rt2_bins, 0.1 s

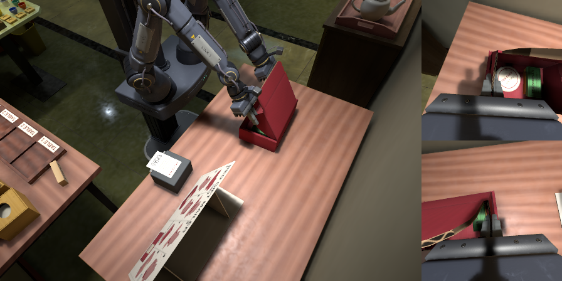R 524 -126 140, 52 1 -85, -4 -100 -3, 2. L 521 91 126, 59 2 -80, 7 -100 3, 2. Base. Camera 739 -731 955, -33 45 -83, 86 50 -7

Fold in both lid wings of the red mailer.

0 128 129 128 129 125 130 208 128 128 127 130 126 128 255 128 128 128
